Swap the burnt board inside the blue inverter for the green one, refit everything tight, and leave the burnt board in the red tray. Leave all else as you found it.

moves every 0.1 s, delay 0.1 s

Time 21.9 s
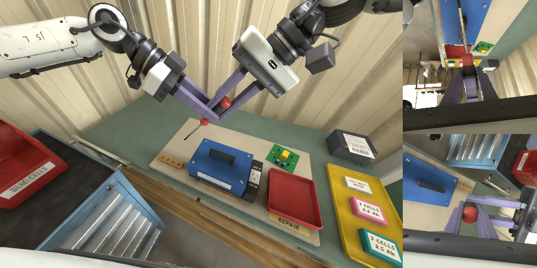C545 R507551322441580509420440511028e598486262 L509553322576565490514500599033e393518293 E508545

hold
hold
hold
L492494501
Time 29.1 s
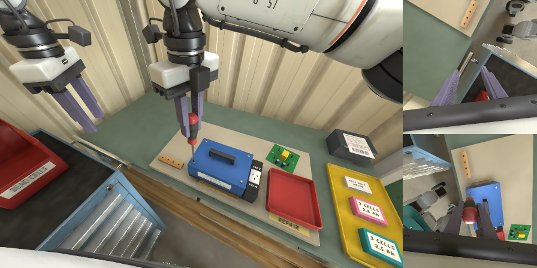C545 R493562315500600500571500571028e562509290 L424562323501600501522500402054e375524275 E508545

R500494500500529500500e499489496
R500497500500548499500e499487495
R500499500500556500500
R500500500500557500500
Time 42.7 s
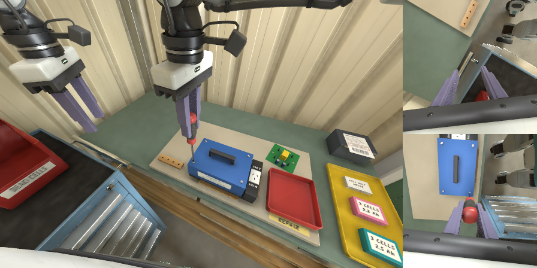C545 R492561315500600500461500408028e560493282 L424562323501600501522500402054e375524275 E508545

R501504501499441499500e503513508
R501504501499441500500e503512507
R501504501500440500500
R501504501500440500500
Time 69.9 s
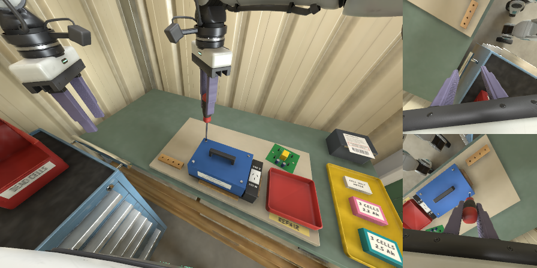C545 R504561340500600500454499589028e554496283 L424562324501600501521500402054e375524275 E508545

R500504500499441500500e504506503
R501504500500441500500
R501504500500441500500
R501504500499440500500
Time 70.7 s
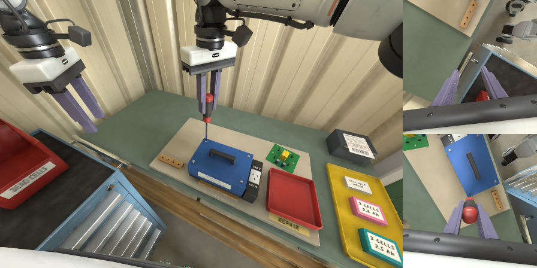C545 R504562340500600500422500438028e557502287 L424562323501600501521500402054e375524275 E508545

R501504501499441499500
R501504501499441499500
R501504500500441500500e501504503
R501504500500441500500
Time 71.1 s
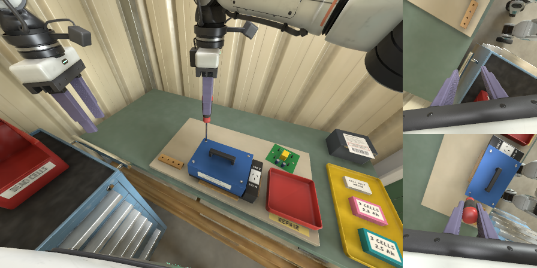C545 R504562340500600500499500400028e558505288 L424562323501600501522500402054e375524275 E508545

R501504500500440499500
R501504501499440499500
R501504501499441499500
R501504500500441500500
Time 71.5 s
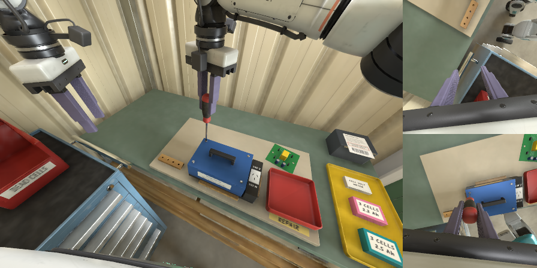C545 R504562340500600500577500437028e558507289 L424562323501600501521500402054e375524275 E508545

R501504500500441500500
R501504501500441499500
R500504501500445499500
R501504501500466499500
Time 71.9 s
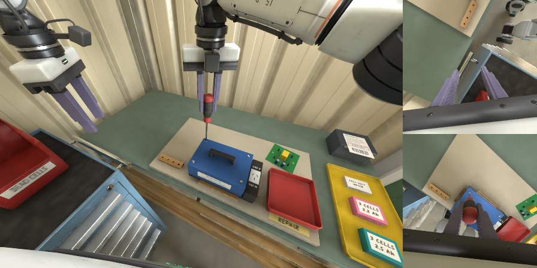C545 R504561340500600500595500530028e559510290 L424562323501600501521500402054e375524275 E508545

R501504501500487499500
hold
hold
R501499500500504499500
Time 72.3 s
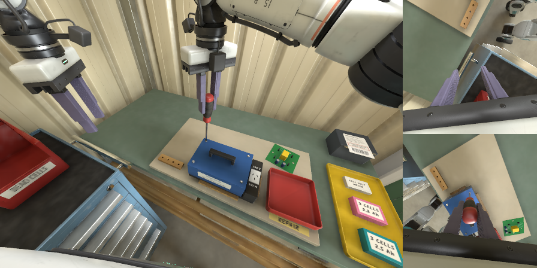C545 R504561340500600500587500549028e558510290 L424562323501600501521500402054e375524275 E508545

R501494500500511499500
R501494500500529500500
R500497500500548500500e498493497
R500499500500556500500
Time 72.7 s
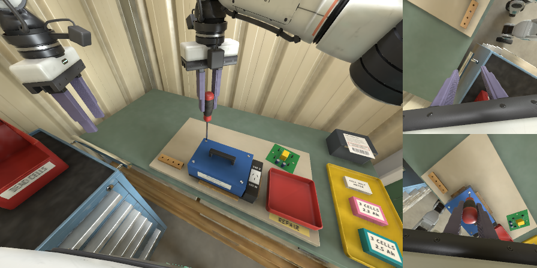C545 R504560340500600500596500528028e558509290 L424562323501600500522500402054e375524275 E508545

R500499500500557500500
R500500500500557500500
R500500500500557501500
R500500500500557501500
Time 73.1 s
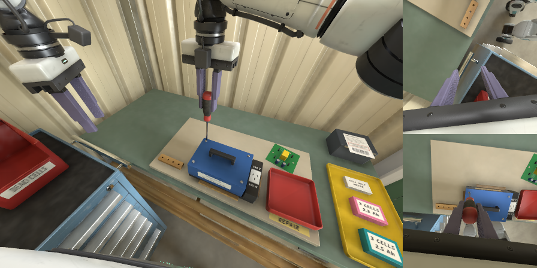C545 R504560340500600500577500436028e557506289 L424562323500600501522500402054e375524275 E508545

R500499500500557500500
R500499499500557500500e499492497
R499500499500557500500
R500500500500557500500
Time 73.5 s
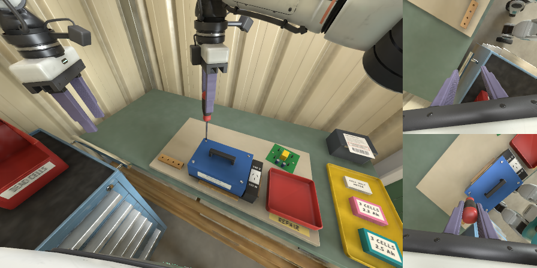C545 R504560339500600500500500400028e557503287 L424562323501600500522500402054e375524275 E508545

R500500500500557500500
R500500500500557500500
R499499500500558500500
R499499500500558500500e496491496
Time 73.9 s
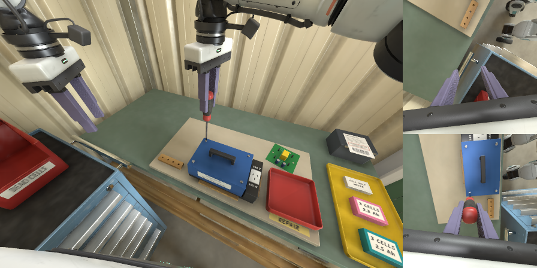C545 R504560340499600500431499428028e557502287 L424562323501600500522500402054e375524275 E508545

R500500500500557499500
R500500500500557499500
R500500500500557500500
R500499501501557500500
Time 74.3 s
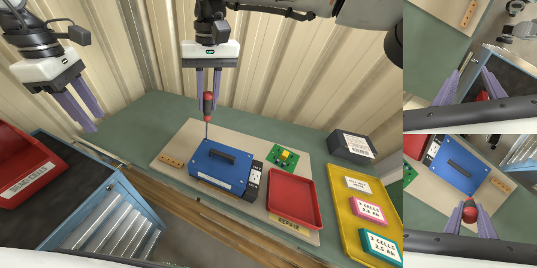C545 R504560340500600500400500508028e555499285 L424562323500600501521500402054e375524275 E508545

R500500500500557500500
R500500500500557500500
R500500501500553500500e494492495
R500505500500533500500
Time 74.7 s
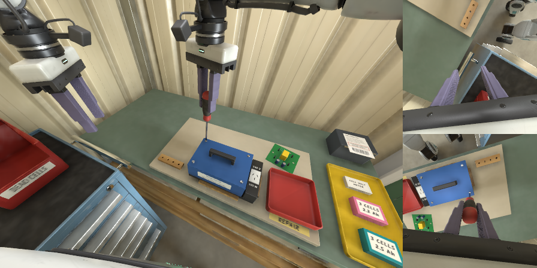C545 R504560340500600500442499582028e554496283 L424562323500600500521500402054e375524275 E508545

R500509499500507500500
R501507500500477500500
R500505500500453500500
R500504500499443500500
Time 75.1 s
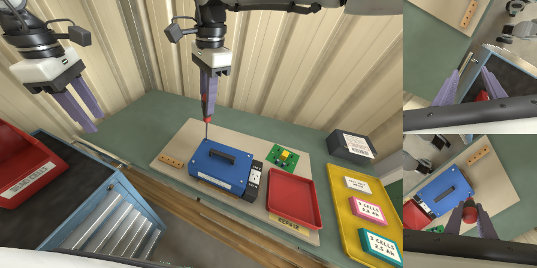C545 R504562340500600501454499589028e554495283 L424562324501600501521500402054e375524275 E508545

R500504500499441500500
R501504500500441500500
R501504500500441500500
R501504500499441500500
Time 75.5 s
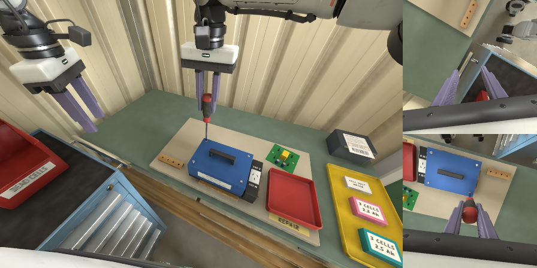C545 R504561340500600501401500511028e557500286 L424562323501600501521500402054e375524275 E508545

R501504501499441500500
R501504500500441500500e503506504
R501504500500441500500e503504502
R501504500500441500500
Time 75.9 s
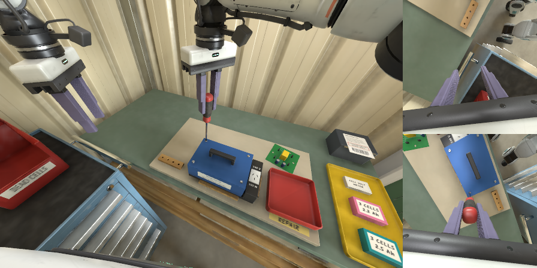C545 R504561340500600500421500438028e557502287 L424562323501600501522500402054e375524275 E508545

R501504501499441500500
R501504501499440499500
R500504500500440499500
R501504500500441500500
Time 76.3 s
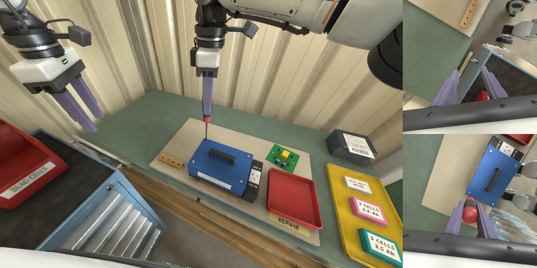C545 R504561340500600500499500400028e558504288 L424562323501600501522500402054e375524275 E508545

R501504501499441500500
R501504501499441500500
R500504500500441499500
R501504500500441499500
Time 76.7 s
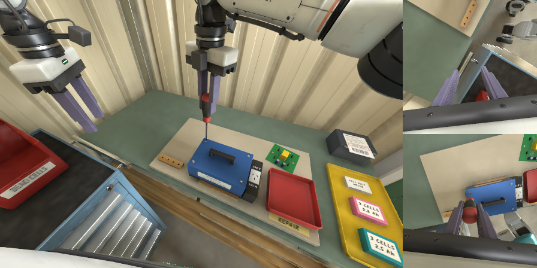C545 R504561340500600500577500437028e558507289 L424562323501600501521500402054e375524275 E508545

R501504501499441500500
R501504501499441500500
R500503500500445499500e499502501
R500499500500469499500
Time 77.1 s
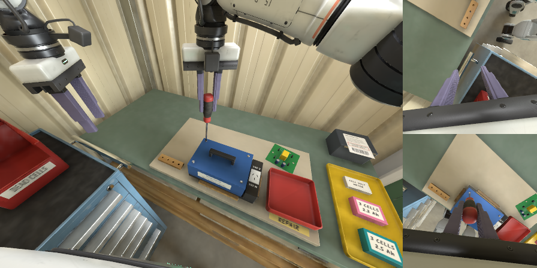C545 R504561340500600500595500530028e558509290 L424562323500600501521500402054e375524275 E508545

R501494500500499500500
R501494500500527500500
R501497500500547500500
R500499500500555500500
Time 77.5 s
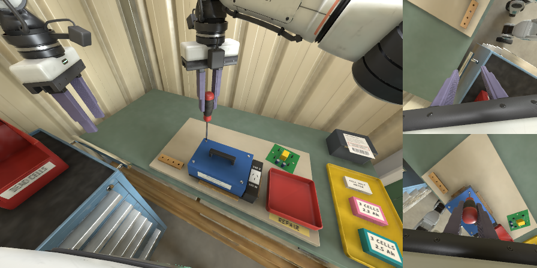C545 R504560340500600500596500528028e558508289 L424562323500600500521500402054e375524275 E508545

R500499500500557500500
R500499500500557500500
R500500499500557500500
R500500499500558500500e500493497
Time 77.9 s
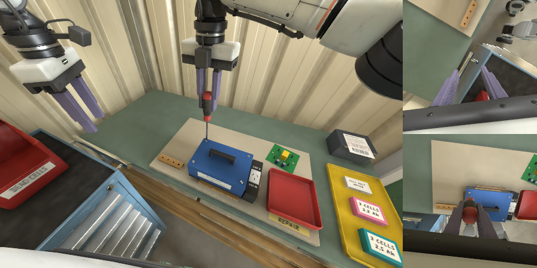C545 R504560340500600500584500445028e557507289 L424562323500600501521500402054e375524275 E508545

R500500500500558501500
R499499500500557501500
R500500500500557500500
R499500500500557500500
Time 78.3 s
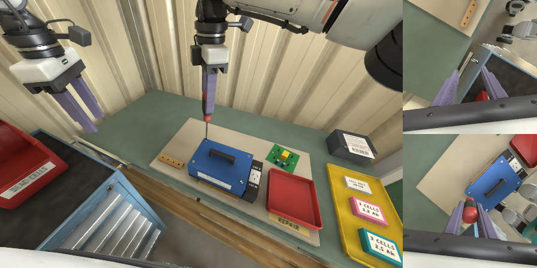C545 R504560339500600500511500401028e558504288 L424562323500600501521500402054e375524275 E508545

R499500500500557500500
R500500500500557500500e497491496
R500500500500557500500
R500499500500557500500
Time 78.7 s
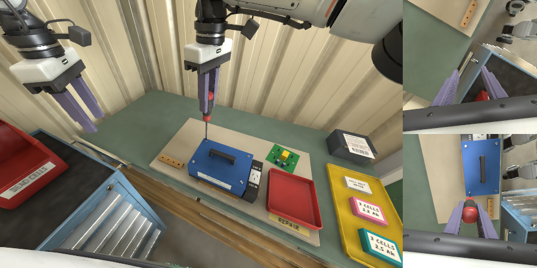C545 R504560340499600500431499428028e557502287 L424562323500600500522500402054e375524275 E508545

R500499500500557499500
R500499501500558499500
R499500500500557500500
R500500500500557500500
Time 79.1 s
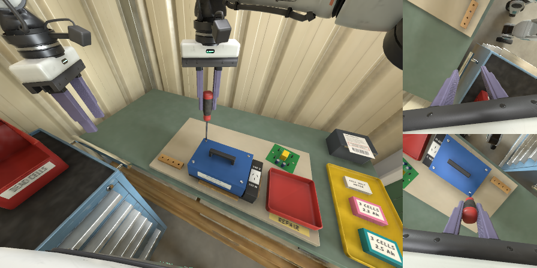C545 R504560340500600500400500508028e555499285 L424562323500600500522500402054e375524275 E508545

R501500500500557500500
R500500500500557500500e494491495
R500500500500553500500
R500504500500533499500
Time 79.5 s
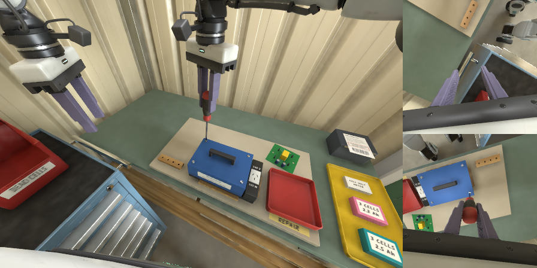C545 R504560340500600500442500581028e554496283 L424562323500600500521500402054e375524275 E508545

R500509499500511499500
R500507500500502500500
hold
hold
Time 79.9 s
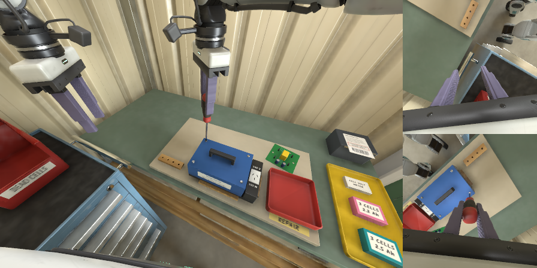C545 R504561340500600501469499595028e553495283 L424562324501600501521500402054e375524275 E508545

R500504500
R500504500500495500500
R500504500500475500500
R500504500499453500500
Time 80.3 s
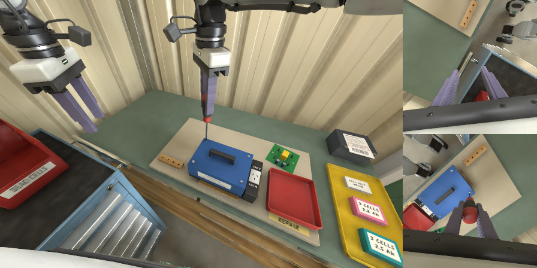C545 R504561340500600501467499594028e554495283 L424562323501600501521500402054e375524275 E508545

R500504500499443500500
R501504500500441500500
R501504500500440500500
R501504501499440500500
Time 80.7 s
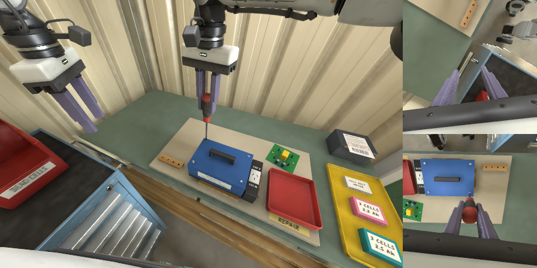C545 R504561340500600501410500543028e556498285 L424562323501600501522500402054e375524275 E508545

R501504501499441500500
R501504500499441500500
R501504500500441500500e503505503
R501504500500441500500
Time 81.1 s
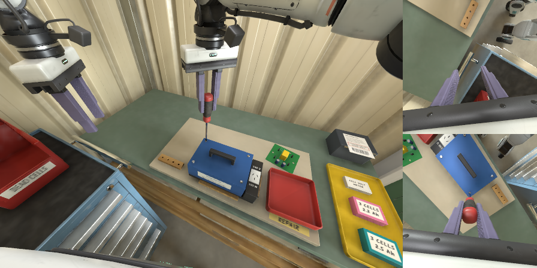C545 R504561340500600500410500457028e557502287 L424562323501600501522500402054e375524275 E508545

R501504500499441500500
R501504501499440500500
R501504500499440500500
R501504500500441500500
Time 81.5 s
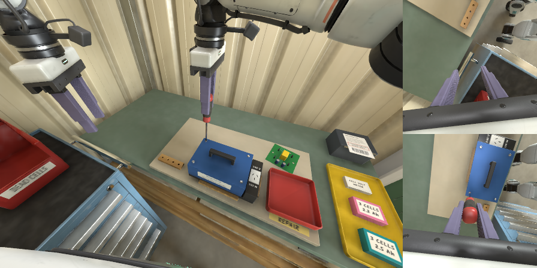C545 R504561340500600500488500401028e558505288 L424562323501600501521500402054e375524275 E508545

R501504500500441500500
R501504501499441499500
R500504501499441499500
R501504501499441499500
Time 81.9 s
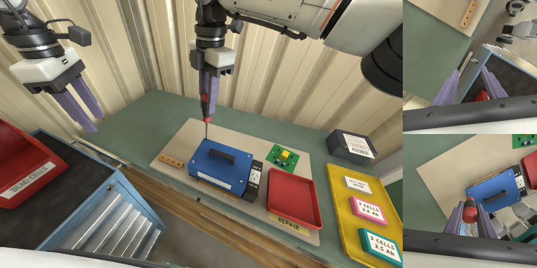C545 R504561340500600500570500428028e558507289 L424562323501600501521500402054e375524275 E508545

R501504500500441500500e501503502
R501504500500441500500
R501504501500440500500
R501503501499445499500
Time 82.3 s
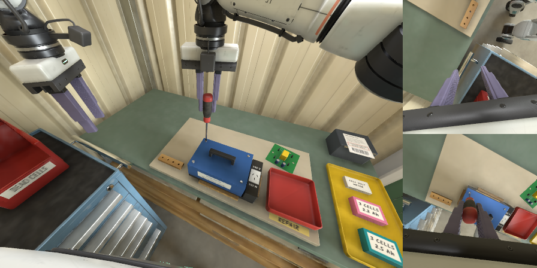C545 R504561340500600501600500498028e559508290 L424562323500600501521500402054e375524275 E508545

R501499501499470499500
R501494500500498499500
R501494500500526500500
R500497499500547500500
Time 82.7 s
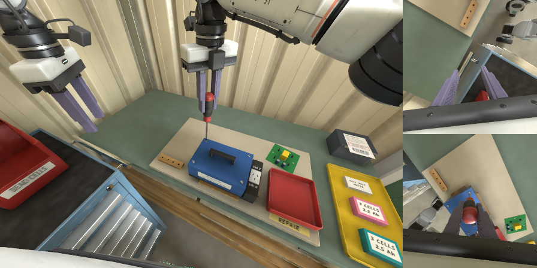C545 R504560340500600500591500542028e558509290 L424562323501600500522500402054e375524274 E508545

R500499500500556500500
R500499500500557500500
R500499500500557500500
R500500500500557500500e500493497
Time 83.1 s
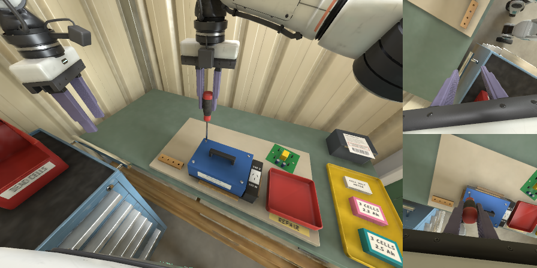C545 R504559340500600500589500455028e557507289 L424562323501600501521500402054e375524275 E508545

R500500500500557500500
R500499500500557500500
R500500500500558500500
R500500500500558500500
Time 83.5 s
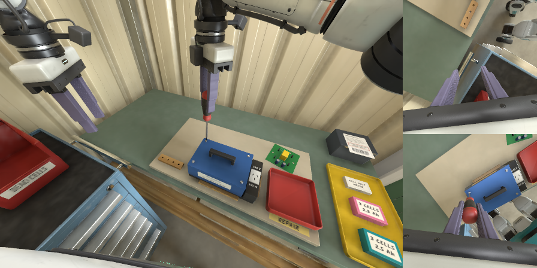C545 R504559340500600499533499406028e557505288 L424562323501600501521500402054e375524275 E508545

R499500499501557500500
R499500500501557500500
R500500500500557500500e498492496
R500500500500557500500
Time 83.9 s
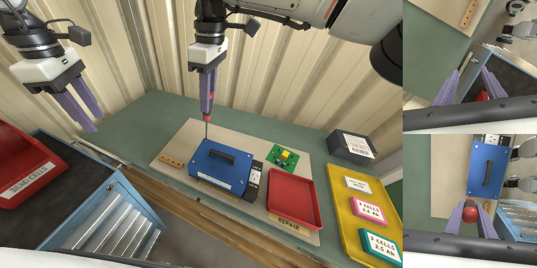C545 R504560340500600500448500415028e557503287 L424562323501600501521500402054e375524275 E508545

R500499500500557500500
R500499500500557500500
R500499500500557500500
R499500500500557500500
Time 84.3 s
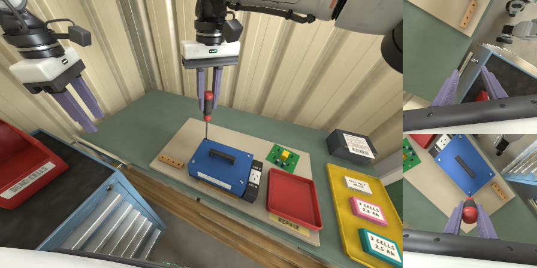C545 R504559340500600500401500486028e556500286 L424562323500600500522500402054e375524275 E508545

R499500500500557500500
R500500500500558500500e495491495
R500500500500558500500
R500500500500553499500
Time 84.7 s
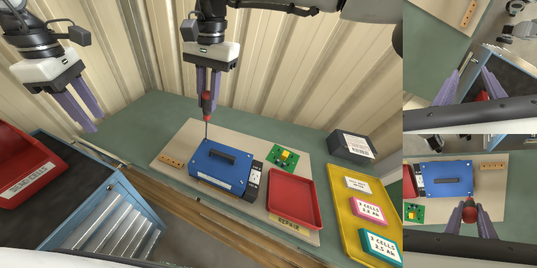C545 R504560340500600500426499567028e555497284 L424562323500600500522500402054e375524275 E508545

R501505500500532499500
R500509500500507500500
R500506500500477501500
R500504500500453500500
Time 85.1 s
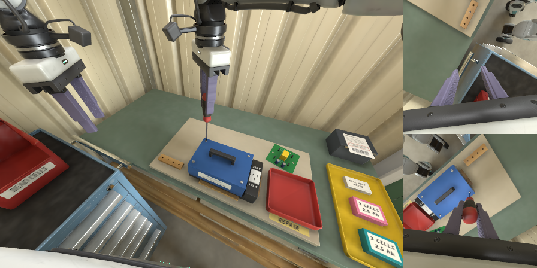C545 R504561340500600500466500594028e554495283 L424562323501600501521500402054e375524275 E508545

R500504500499443500500
R500504501499441500500
R501504500499441500500
R501504500500441500500
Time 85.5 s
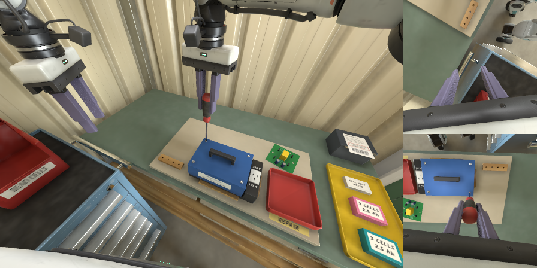C545 R504561340500600500410500543028e555499285 L424562323501600501521500402054e375524275 E508545

R501504500500441500500
R501504500499441500500e503506503
R501504500499441500500e502506503
R501504500499441500500e502508503
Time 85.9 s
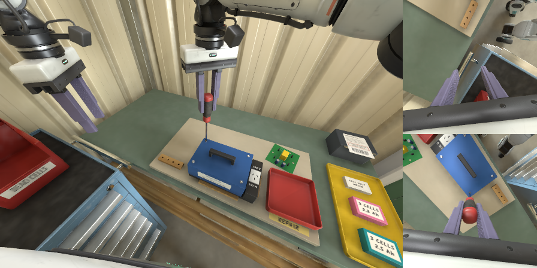C545 R504561340500600501410500457028e557501287 L424562323501600501521500402054e375524275 E508545

R501504500499441500500
R501504500499441500500
R501504500499440500500
R501504500499440500500
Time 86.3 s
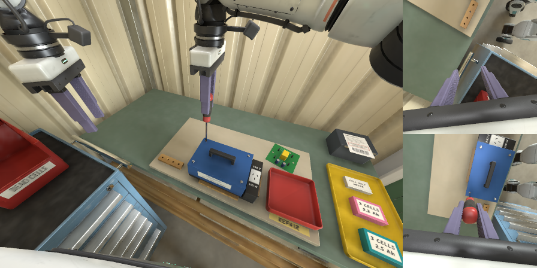C545 R504561340500600500477500403028e558504288 L424562323501600501522500402054e375524275 E508545

R501504500499441500500
R501504500499441500500
R501504500500441499500
R501504501500441499500
